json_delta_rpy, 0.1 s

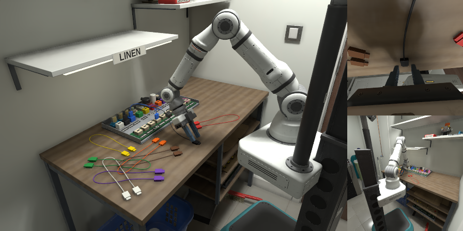R 335 277 32, -56 -16 -81, 26 -97 1, 31. Base. Camera -374 918 651, 71 -53 -47, -61 -79 -4

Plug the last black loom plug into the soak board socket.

{"arm": {"position": {"x": 0.2, "y": 0.1, "z": -4.9}}}
